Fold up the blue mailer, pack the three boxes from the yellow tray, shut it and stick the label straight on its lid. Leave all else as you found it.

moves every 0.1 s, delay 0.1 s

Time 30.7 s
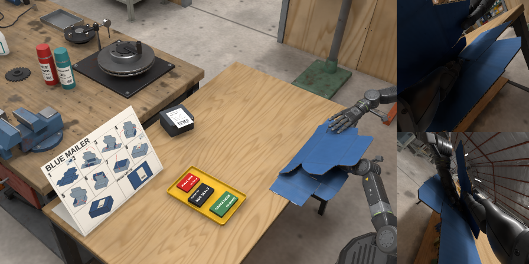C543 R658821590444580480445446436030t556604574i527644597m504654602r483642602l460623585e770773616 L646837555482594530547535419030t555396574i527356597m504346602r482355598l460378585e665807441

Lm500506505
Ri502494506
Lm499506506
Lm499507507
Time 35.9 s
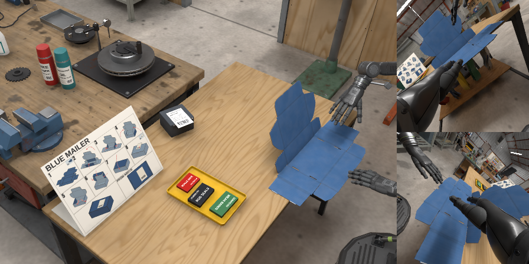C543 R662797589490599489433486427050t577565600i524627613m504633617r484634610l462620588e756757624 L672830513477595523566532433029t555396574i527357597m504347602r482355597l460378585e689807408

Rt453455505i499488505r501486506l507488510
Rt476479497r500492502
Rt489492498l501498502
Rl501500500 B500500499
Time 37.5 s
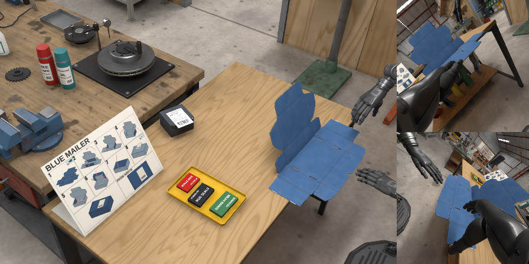C543 R683798589488599491420485441096t515488623i521606624m504607625r487607621l472603603e783757605 L678831513482595527552533421029t555396574i527357597m504347602r482355597l460378585e675807406

hold
hold
R499500500
hold
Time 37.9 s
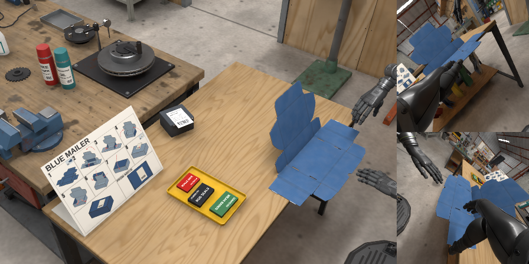C543 R684797589488599491420486441096t515488623i521606624m504607625r487607621l472605602e783757605 L679830512482594527552533421029t555396574i527357597m504347602r482355597l460378585e675807406

hold
hold
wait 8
R479504491501499499500 L500507496500501500500
R459510482502499497500 L500515493500502500500
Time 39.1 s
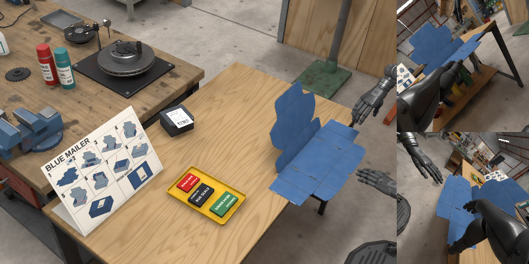C543 R683798589489599492420486441096t515488623i521606624m504607625r487607621l472605602e783757605 L679831513482594527552533421029t555396574i527357597m504347602r482355597l460378585e675807406

R448513476503498496500 L500519493
R448512476503498497500 L499517495500501500500
R449511477503498497500 L500515497500501500500
R451511478503499497500 L500514498
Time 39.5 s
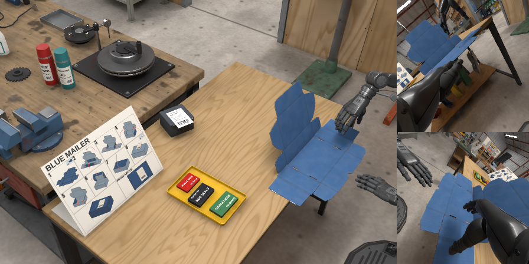C543 R663803580494600494421492439096t515488623i521606624m504607625r487607621l472605602e762765605 L679838510482594528550533420029t555396574i527357597m504347602r482355597l460378585e675805402

R451512477503499497500e445504487 L499512500
R452513478503498498500 L499509501
R457512481503498498500 L498506502
R466513484 L498504503
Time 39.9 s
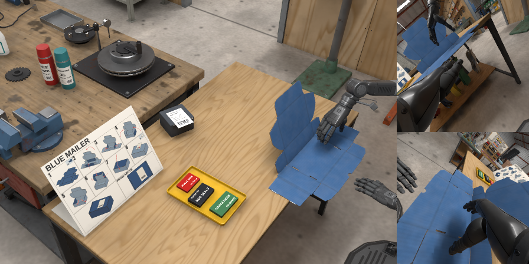C543 R642808571499600498423498437096t515488623i521606624m504607625r487607621l472605602e739767600 L679843510482595527550533420029t555396574i527357597m504347602r482355597l460378585e675805401

R477515490502500499500 L497502504
R488518494501500500500 L496501505
R495522498 L495500507
R499526500 L494499509
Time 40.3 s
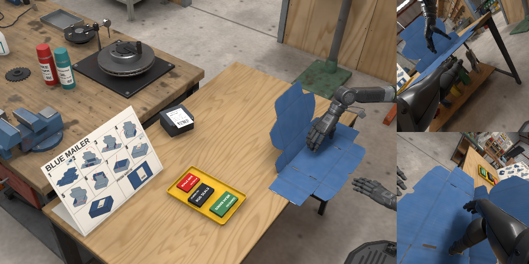C543 R634815567501600500423500436096t515488623i521606624m504607625r487607621l472605602e727769594 L677844512483595528550533420029t555396574i527357597m504347602r482355597l460378585e675805402

R500523500 L493498511e491503510
R501519500 L491498511
R501513500 L491499511
L491497511
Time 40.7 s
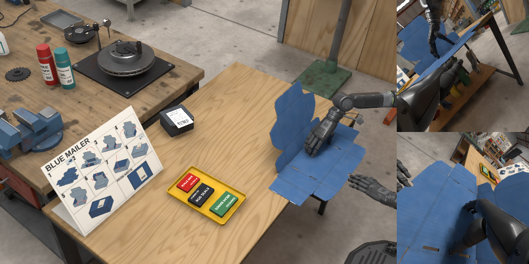C543 R633822567498600499423498436096t515487623i521606624m505606624r487607621l472605602e727773592 L674844516482595527550533420029t555396574i527357597m504347602r482355597l460378585e672806407

R502511501m499501502 L494486508499500499500
L496474503498500498500
L496467502497500498500
Rt501501500 L493466504497500498500
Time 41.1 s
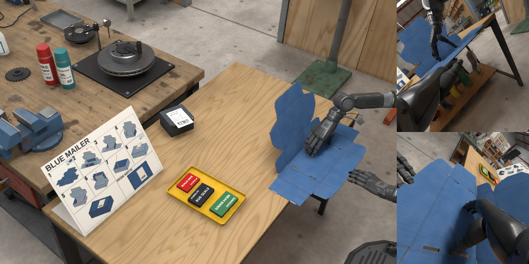C543 R633822567497600499423497436096t515487623i521606624m504606625r487607621l472605602e728773592 L672837518484595526550530419028t555396574i527357597m505349604r483356598l460378585e670807410

L489466508496500497500m500497496e483502523
L486467511494500496500m499496495e480501531
Rm499501502 L482469514492500495500m499495495e479501539
L479472516490500494500m500495494r499497497e479499544
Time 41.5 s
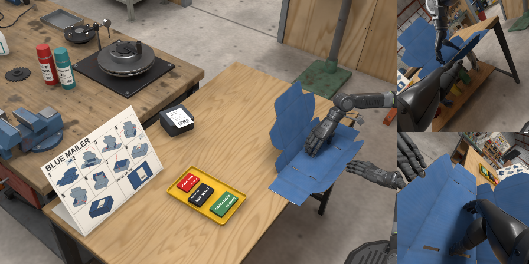C543 R633822567497600499423497436096t515487622i521606624m504606625r487607621l472605602e728774592 L669824521489598518552521417028t555396574i527357597m504350605r483358600l460378585e664808419

Rt501502501 L476476518488500493500r499497497e477495548
L474481521487500492500m500495495r499497496e477491550
Rt502501500 L472488523485500491500m499494493r499497496
Rt502501500 L473494522485500491500r500498498
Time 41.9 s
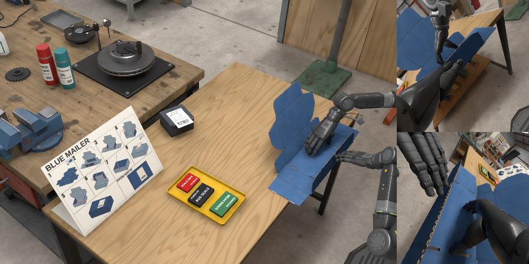C543 R633822567496600499423497436096t514488623i521606624m504607626r487607621l472605602e728774592 L660816528500600500553500415028t555396574i527357597m505349605r482355597l460378585e655806438

Rt502502500 L482497514490500493500m499494492r500500501
Rt502503501 Lm499494493r501502502
Rt502504501m499500501 Lm499496496
Rt502505501 L497501500500499500500
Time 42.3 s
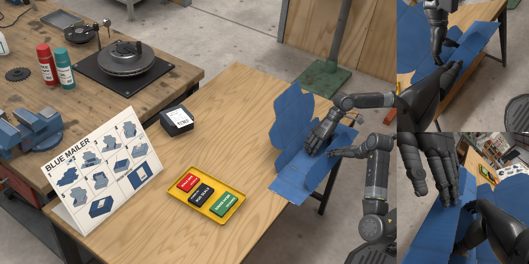C543 R633822567497600499423497436096t515488622i521606624m504607626r487607621l472605602e728774592 L655814532507599488552486415031t555396574i527357597m505343598r482355598l460378585e651803450

Rt502504501 Lm499498497
Rm499499501 Lm499499498
Rt503503501
Rm499498501 Lm498500500
Lm498501501
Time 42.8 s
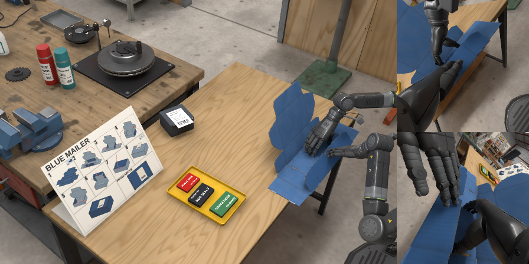C543 R633822567497600499423497436096t515488623i521606624m504608625r487607621l472605602e728773592 L655814532507599489552487416031t555396574i527357597m505343598r483355597l460378585e651803450

Rm499498501 Lm498502502
Rm499498501 Lm498502503
Lm498502502
Rm499497501 Lm498503503
Lm497503504
Lm497502503
Lm497503504
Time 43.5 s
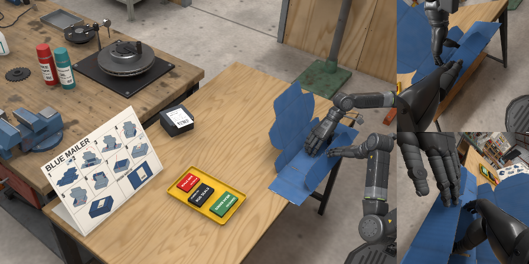C543 R633822567497600499423497436096t515488623i521606624m504607625r487607621l472605602e727773592 L655814532507599489552487416031t555396574i527357597m505344599r483355597l460378585e651803450

Rm499496502 L501501498501499500500m497504504
L508501492505499503500m498504505
L513498486508500505500m498504504
L511493486508500505500m499503503
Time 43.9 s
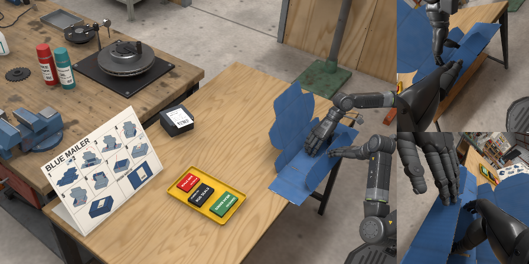C543 R633822567497600499423497436096t515488623i521606624m504607625r487607621l472605602e727773592 L656814531505600493553491415030t555396574i527357597m503346602r483355597l460378585e652804447

L505488489506499503500
Rm499496502 L499484491503499501500
L493484490502499500500m500498498
L486486488502498498500m501497498
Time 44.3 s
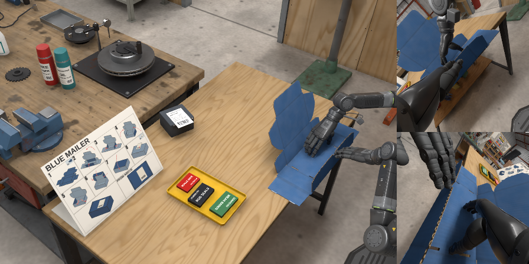C543 R633822567497600499423497436096t515488623i521606624m504607625r487607621l472605602e727773592 L659810526499600502553502415028t555396574i527357597m503350605r483355597l460378585e653805441

Rm499495502 L479491484503497496500m501498498
Rt502504500 L468493479504495494500m501499499
L460495474505493493500m501498497
L455495471506492493500m501497496
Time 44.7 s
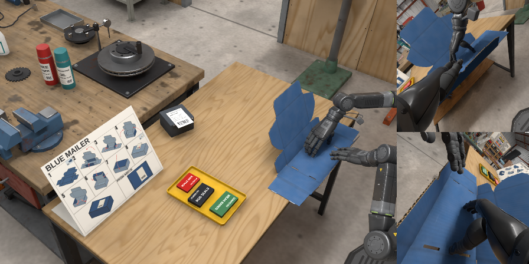C543 R633822567497600499423497436096t515488623i521606624m504607625r487607621l472605602e727773592 L651805520504600507557503418028t555396574i527357597m504349605r483355597l460378585e650803433

Rt503503501 L454495471506492492500
Rt502503501m499495503 L453494471506492492500
Rm499495503 L454495472506492492500
Rt501504501 L454495472505493493500
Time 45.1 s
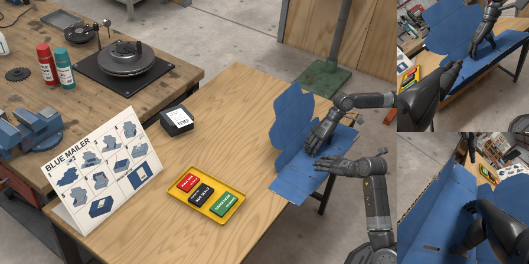C543 R633822567497600499423497436096t516488622i521606624m504606625r487607621l472605602e727773592 L633803508514598516566503425028t555396574i527357597m505349605r483355597l460378585e649798416

L455496475505493493500
L457498483506494493500
Rm500496501 L460501491506495493500
L461503499506496493500
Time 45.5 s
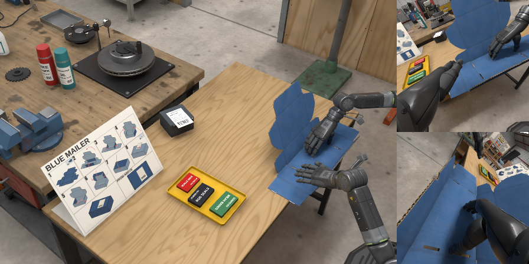C543 R633822567497600499423497436096t516489622i521606624m504606626r487607621l472605602e728774592 L614801498522594526573501432028t555396574i527357597m505349605r483355597l460378585e649793406

L461505507506497493500
L460507516507498494500
L460509523508499494500
Rt500503500 L459512527509499493500
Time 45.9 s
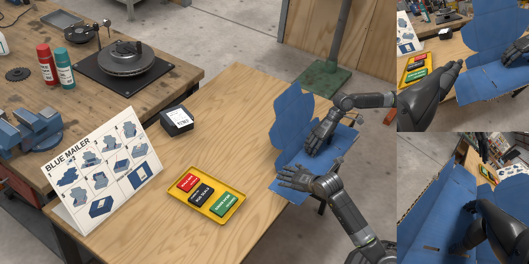C543 R633822567497600499423497436096t516489622i521606624m504606625r487607621l472605602e728773592 L598803501530589535576500435028t555396574i527357597m505349605r483355597l460378585e645793411

L458513529509500493500
Rm499496501 L457513531509500493500
Rt500503501 L461511528507499494500
L478506517504499497500
